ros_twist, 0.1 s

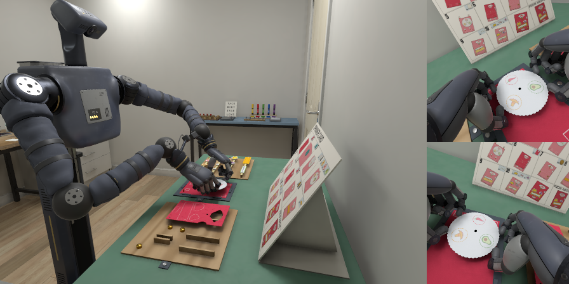R 510 59 17, 9 33 -94, 99 -13 4, 18, tips 17 24 106, 17 70 108, 7 44 75, -10 40 66, -21 39 60. L 523 158 16, 0 -34 -94, -99 13 -5, 18, tips 17 -24 106, 17 -70 108, 6 -43 74, -10 -40 66, -21 -39 60. Camera 798 -727 412, -31 92 -24, 95 31 -2

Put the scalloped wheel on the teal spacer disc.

right_twist: {linear: {x: 0.000, y: 0.000, z: 0.000}, angular: {x: 0.00, y: 0.00, z: 0.00}}
right_gripper: {position: 0.016}
right_thumb: {thumb_x: 0.000, thumb_y: 0.000, thumb_z: 0.000}
right_index: {index_x: 0.000, index_y: 0.000, index_z: 0.000}
right_middle: {middle_x: 0.000, middle_y: 0.000, middle_z: 0.000}
right_ring: {ring_x: 0.000, ring_y: 0.000, ring_z: 0.000}
right_little: {little_x: 0.000, little_y: 0.000, little_z: 0.000}
left_twist: {linear: {x: 0.000, y: 0.005, z: -0.006}, angular: {x: 0.00, y: 0.00, z: 0.00}}
left_gripper: {position: 0.016}
left_thumb: {thumb_x: 0.000, thumb_y: 0.000, thumb_z: 0.000}
left_index: {index_x: 0.000, index_y: 0.000, index_z: 0.000}
left_middle: {middle_x: 0.000, middle_y: 0.000, middle_z: 0.000}
left_ring: {ring_x: 0.000, ring_y: 0.000, ring_z: 0.000}
left_little: {little_x: 0.000, little_y: 0.000, little_z: 0.000}
